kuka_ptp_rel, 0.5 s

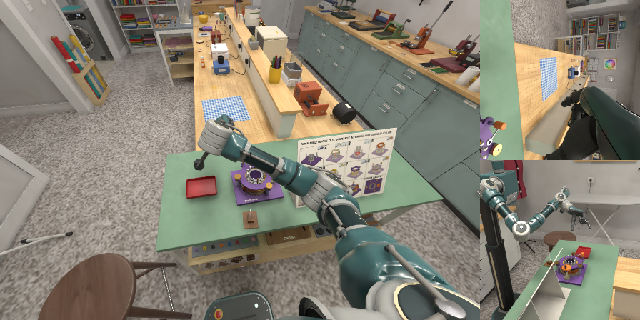R joints 50 21 -56 104 1 -95 8, 615 -77 280, 33 -63 -71, 89 46 1, 67, tips 15 -10 124, 15 100 125, 6 44 74, -10 40 66, -21 39 60. Torso joints 874. Base. Head -10 50. Camera 130 -16 731, 63 -11 -77, -18 -98 0

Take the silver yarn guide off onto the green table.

PTP_REL {A1 -6.74, A2 -0.37, A3 -3.76, A4 -4.85, A5 -6.33, A6 7.89, A7 5.67}
GRIP(33.5)
SET_thumb({thumb_x 0.2, thumb_y 19.0, thumb_z 0.1})
SET_index({index_x 0.0, index_y -19.2, index_z -0.2})
